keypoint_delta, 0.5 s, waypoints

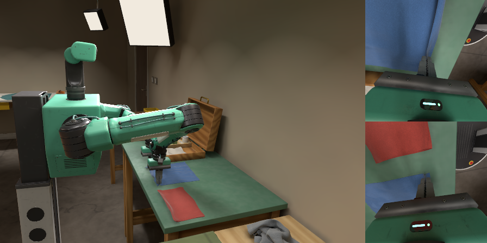R -102 630 1283, 0 100 0, -95 0 -32, 3. L -163 629 1465, -1 100 0, -94 -1 -33, 2. Base. Camera 648, 1 24 97, 100 -3 0

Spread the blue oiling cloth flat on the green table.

R500503500505500501496500498 L500503500496501499504501503 B500500500
